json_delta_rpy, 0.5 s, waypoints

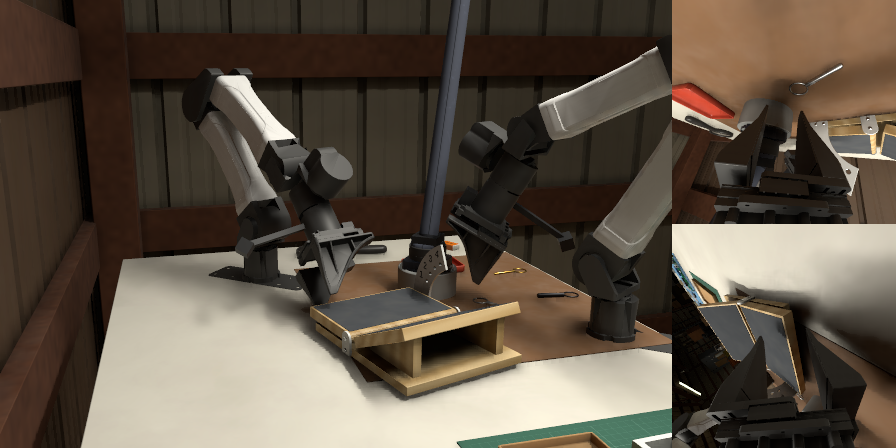R 210 -87 43, 38 61 -70, -39 -58 -71, 55. L 4 92 45, 7 -48 -87, 98 19 -3, 40. Camera 1020 347 371, -87 -44 -23, -45 89 -1

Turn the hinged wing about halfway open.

{"right": {"position": {"x": 12.5, "y": 8.5, "z": -17.5}, "rotation": {"roll": -2.0, "pitch": -0.6, "yaw": -0.4}, "grip": 0.61}, "left": {"position": {"x": 12.8, "y": 4.9, "z": -20.6}, "rotation": {"roll": 3.0, "pitch": -1.5, "yaw": -0.3}}}
